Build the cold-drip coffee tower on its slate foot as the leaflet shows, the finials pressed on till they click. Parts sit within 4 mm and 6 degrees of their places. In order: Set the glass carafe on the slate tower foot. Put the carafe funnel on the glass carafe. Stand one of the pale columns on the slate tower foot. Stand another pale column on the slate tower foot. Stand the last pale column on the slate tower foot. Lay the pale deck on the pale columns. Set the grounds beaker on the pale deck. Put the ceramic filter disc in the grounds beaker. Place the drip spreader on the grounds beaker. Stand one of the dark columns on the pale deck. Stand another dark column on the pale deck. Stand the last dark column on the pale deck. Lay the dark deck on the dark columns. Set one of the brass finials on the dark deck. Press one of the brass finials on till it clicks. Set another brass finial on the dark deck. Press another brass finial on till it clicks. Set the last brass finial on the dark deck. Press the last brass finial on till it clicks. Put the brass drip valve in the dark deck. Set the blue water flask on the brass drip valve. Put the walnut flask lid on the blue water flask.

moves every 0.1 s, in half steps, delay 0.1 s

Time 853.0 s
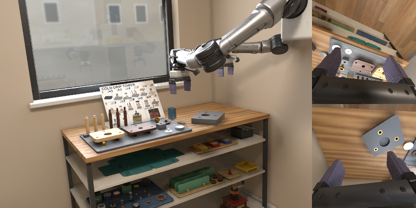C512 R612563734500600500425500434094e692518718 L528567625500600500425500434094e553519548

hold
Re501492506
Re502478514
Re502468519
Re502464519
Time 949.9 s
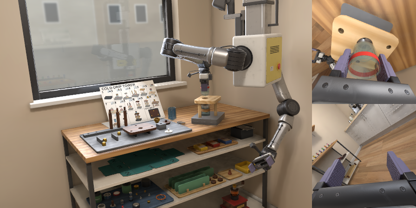C512 R623667604443495418429552546094e693613682 L577585732501600501530499595056e521512678

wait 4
L498498501
hold
L498500501
hold
hold
L501508502498500501500
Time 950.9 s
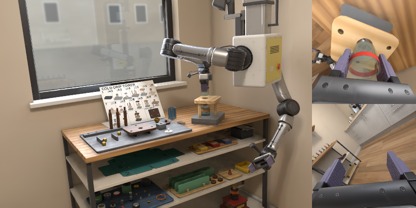C512 R623667604443495418429552546094e693613682 L577586732501600501530499595056e521512678

L503518503
L503524503
L503524501
L502522499
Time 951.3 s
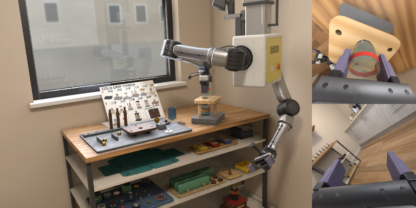C512 R623667604443495418429552546094e693613682 L577589732500600500530500595056e521514680

L500518500
L500510500
hold
hold
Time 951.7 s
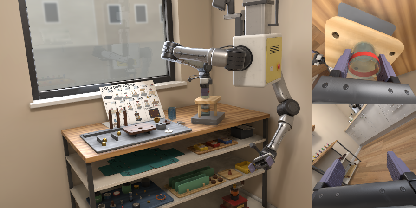C512 R623667604443495418429552546094e693613682 L577593732500600500530500595056e521517681

L500502500500500500513
hold
hold
hold
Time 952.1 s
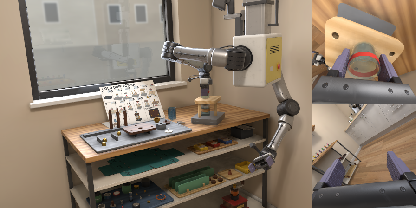C512 R623667604443495418429552546094e693613682 L577593732500600500530500595066e521517681

hold
hold
L500488500
L500476500500500500460
L497456499500500500460
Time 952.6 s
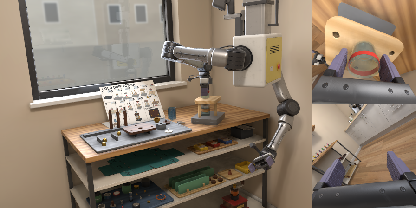C512 R623667604443495418429552546094e693613682 L577591732500600500530500595069e521516681

L494442496500500500460
L479444483e488460466
L462458466500500500468e477466447
L443482448e467484429
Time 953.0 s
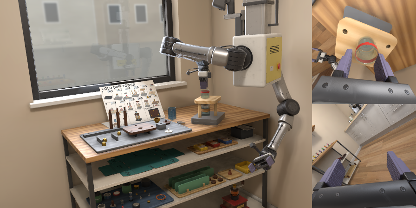C512 R623667604443495418429552546094e693613682 L573579729500600500530500595041e518508673

L429502437
L420520432
L420530430
L422536429500498500500e471522402
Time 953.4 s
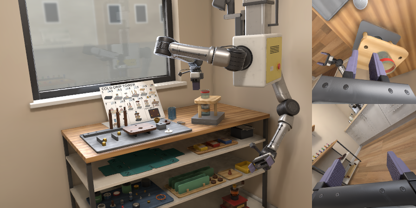C512 R623667604443495418429552546094e693613682 L558582716500600501530499595027e511509658

L422540431e478522403
L423542433e483524405
L423544433
L423544433
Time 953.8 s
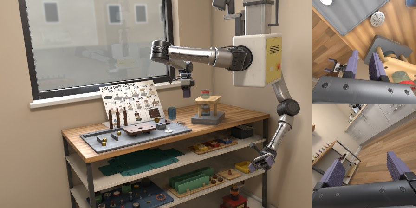C512 R623666604443495418429552546094e693613682 L542590701501600501529499596027e506514636

L423546433
L424548435
L427552436e508526429
L430558439500498500500e510526437
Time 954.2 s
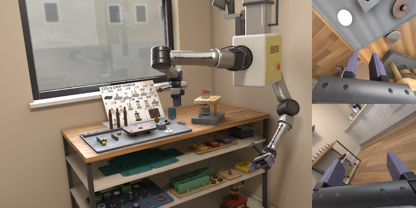C512 R623667604443495418429552546094e693613682 L525601687501600501529499596027e505521616

L435562445e510538448
L450564456e507546460
L467560469e507542480
L483546486e501522493
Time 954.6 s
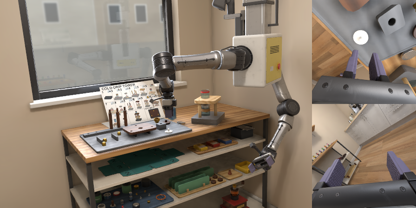C512 R623666604443495418429552546094e693613682 L513614676501600500528499596027e507529604

L493530494e500514504
L497514499
hold
hold
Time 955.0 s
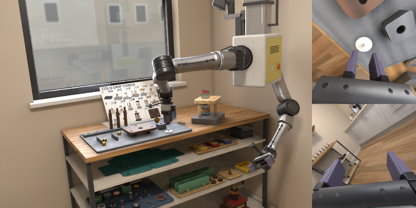C512 R623667604443495418429552546094e693613682 L511620674501600501528499596027e508533603

hold
L501508502
L501520502498500501500
L502536499
L502546499
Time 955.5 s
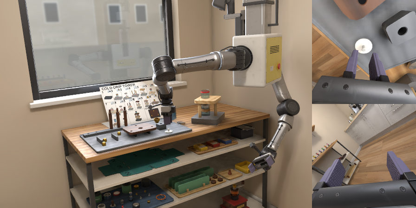C512 R623667604443495418429552546094e693613682 L511624675500600500529500596027e507535605

L502540499
L500528500
L500514500501500502500
L500504500
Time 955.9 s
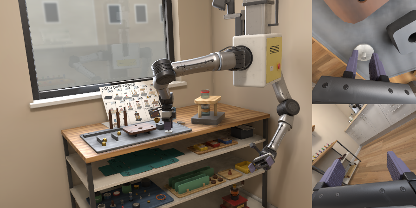C512 R623667604443495418429552546094e693613682 L511631675500600500528500596027e507538607

hold
L500498500500500500473
hold
hold
hold
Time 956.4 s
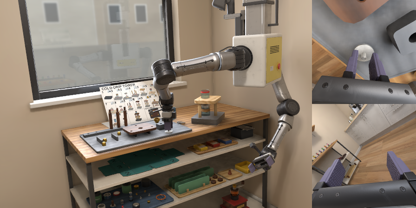C512 R623667604443495418429552546094e693613682 L511630675500600500529500596025e507538607

hold
hold
hold
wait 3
L500490500
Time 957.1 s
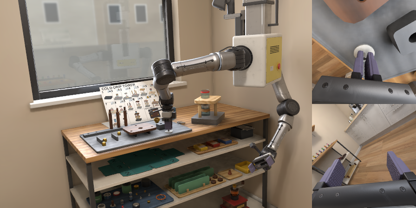C512 R623667604443495418429552546094e693613682 L511630675500600500529500596008e507538607

L501478502
L508460508
L518446516500498500500
L535436531500496500500e495468518
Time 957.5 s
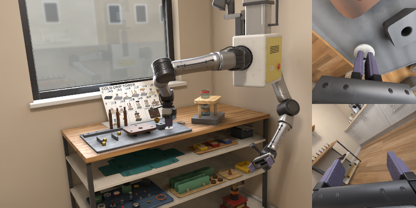C512 R623667604443495418429552546094e693613682 L513624676500600500528500596008e507536606

L552434545499496498500
L561436556499494498500
L567440560499494498500
L567440560500494500500
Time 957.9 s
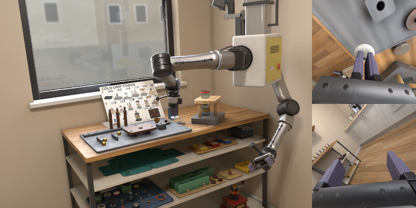C512 R623667604443495418429552546094e693613682 L524610686500600500524500597008e506530612

L569442559500494500500
L570442561500494500500e497466580
L568442562500494500500
L567442560499494498500
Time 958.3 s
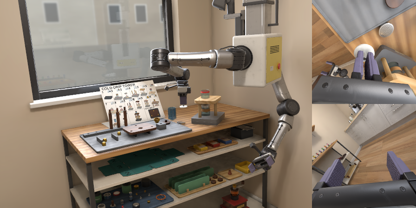C512 R623666604443495418429552546094e693613682 L539597699500600500520500598008e504524628

L569442559501494497500
L570440561502494499500
L568440562500494500500e521464584
L568444562499494498500e528460584
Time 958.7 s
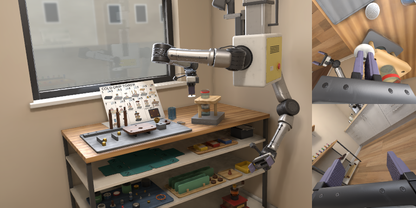C512 R623667604443495418429552546094e693613682 L556583714500600500515500599008e508515651

L570446561500494500500
L570454561500494500500
L567464558502494499500
L556486550502494499500
